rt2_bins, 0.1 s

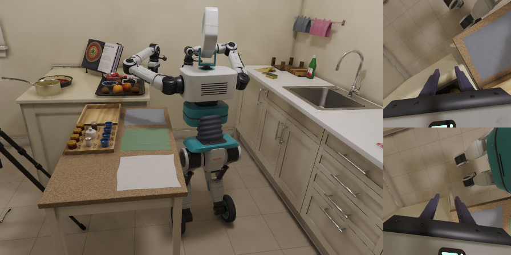R 359 18 161, 0 0 -100, -85 53 0, 50. L 496 234 161, -1 1 -100, -85 53 1, 50. Base. Camera -1415 636 744, 84 -32 -44, -33 -94 4

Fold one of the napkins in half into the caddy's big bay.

0 128 128 128 128 128 128 155 128 128 128 128 128 128 156 127 128 129
